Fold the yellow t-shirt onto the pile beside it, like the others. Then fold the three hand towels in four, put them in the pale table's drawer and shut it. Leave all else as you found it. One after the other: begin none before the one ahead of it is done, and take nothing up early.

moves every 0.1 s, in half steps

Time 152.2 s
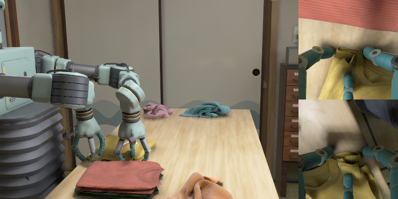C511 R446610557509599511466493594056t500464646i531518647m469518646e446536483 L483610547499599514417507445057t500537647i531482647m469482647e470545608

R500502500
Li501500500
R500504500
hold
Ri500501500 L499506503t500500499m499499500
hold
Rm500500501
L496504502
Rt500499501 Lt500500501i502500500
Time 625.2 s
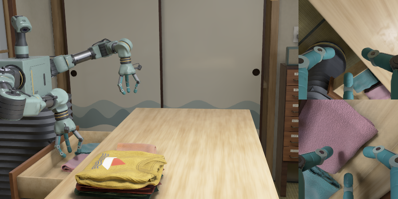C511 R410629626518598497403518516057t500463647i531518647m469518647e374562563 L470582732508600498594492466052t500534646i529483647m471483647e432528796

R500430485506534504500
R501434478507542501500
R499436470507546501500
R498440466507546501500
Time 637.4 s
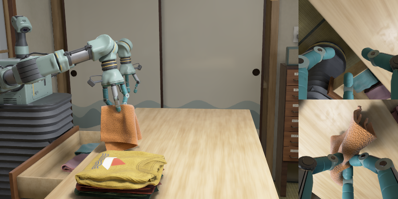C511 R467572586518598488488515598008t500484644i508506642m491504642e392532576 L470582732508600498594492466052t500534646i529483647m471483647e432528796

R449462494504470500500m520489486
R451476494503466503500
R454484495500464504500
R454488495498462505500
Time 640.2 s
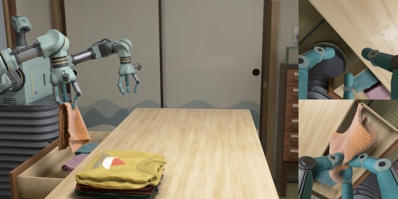C511 R423568578512599498402512512007t500484644i506505642m490504642e352532558 L470582732508600498594492466052t500534646i529483647m471483647e432528796

hold
R496496502
hold
hold
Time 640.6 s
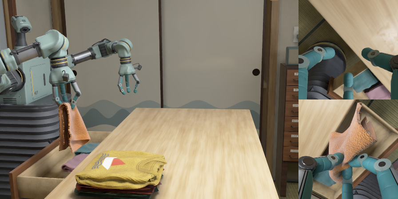C511 R422568577512599498401512511007t500484644i506505642m490503642e352532558 L470582732508600498594492466052t500534646i529483647m471483647e432528796

hold
hold
R500496504
R502496504
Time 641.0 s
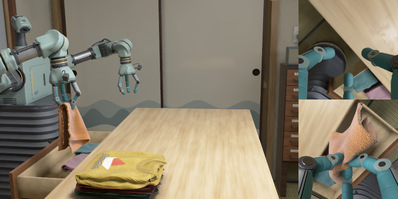C511 R422568578512599498401512511007t500484644i506505642m490503642e352532558 L470582732508600498594492466052t500534646i529483647m471483647e432528796

hold
hold
hold
hold
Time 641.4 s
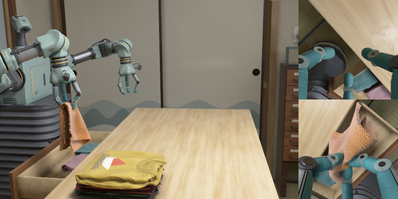C511 R423568578512599498401512511007t500484644i506505642m490503642e352532558 L470582732508600498594492466052t500534646i529483647m471483647e432528796

hold
hold
hold
hold
hold
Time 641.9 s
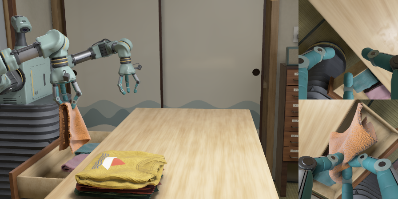C511 R423568578512599498401512511007t500484644i506505642m490503642e352532558 L470582732508600498594492466052t500534646i529483647m471483647e432528796

hold
hold
R498500505
R496502506
R496506511
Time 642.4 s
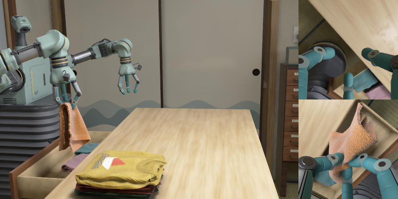C511 R423568578512599498401512511007t500484644i506505642m490503642e352532558 L470582732508600498594492466052t500534646i529483647m471483647e432528796

R494508511500498500500
R493512514
R491516515500496500500
R492518517
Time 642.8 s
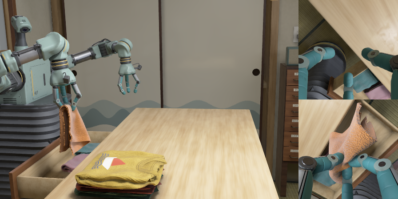C511 R422571580512599498401512510007t500484644i506505642m490503642e352533557 L470582732508600498594492466052t500534646i529483647m471483647e432528796

R494522516498496501500
R498526514499496498500
R499532512
R500536509498498496500
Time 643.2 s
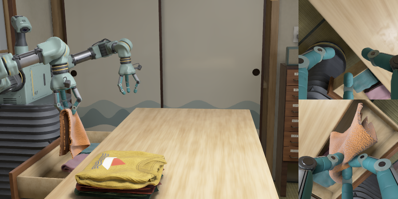C511 R422575582512599498401513508007t500484644i506505642m490503642e351535557 L470582732508600498594492466052t500534646i529483647m471483647e432528796

R501540506498498495500
R503540503498498495500
R505540502499496494500
R512538501499498494500
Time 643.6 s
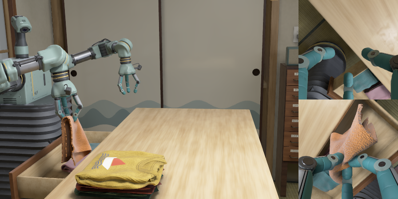C511 R422582582515599497401515507007t500484644i506505642m490503642e350539556 L470582732508600498594492466052t500534646i529483647m471483647e432528796

R519538498499498494500
R527536497499500494500
R533534496499500494500t500519490
R535532495499500494500
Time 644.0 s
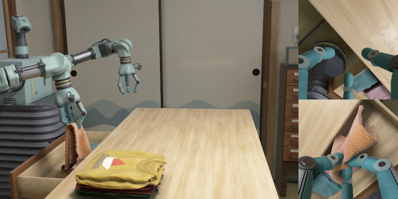C511 R427589582518598497402518507007t500484644i506505642m490503642e352541556 L470582732508600498594492466052t500534646i529483647m471483647e432528796

R533532496498500495500
R527532497498500495500
R522534499498500495500i483488487
R513538499499500494500
